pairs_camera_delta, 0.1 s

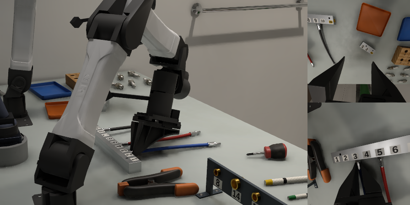R -45 111 1178, -19 98 -5, -45 -4 89, 10. L -136 -119 1450, -3 95 31, -34 -30 89, 75. Camera 1278, 2 -95 -30

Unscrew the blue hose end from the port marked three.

R: position x=+1 y=+0 z=+0 rotation rx=+8.8 ry=-1.9 rz=+5.1 grip=-10 | L: position x=+0 y=+0 z=+0
